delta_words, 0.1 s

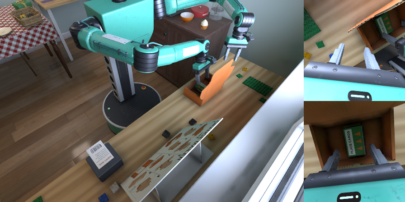R 294 708 747, 21 95 -24, -75 0 -67, 74. L 449 613 823, -8 97 -22, -100 -8 0, 50. Base. Camera 804, -2 77 64, 100 2 0

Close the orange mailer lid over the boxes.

R left 11 up 39 near 14 tipaway 1 ccw 7 tipleft 2 close 24 L right 0 B500500500
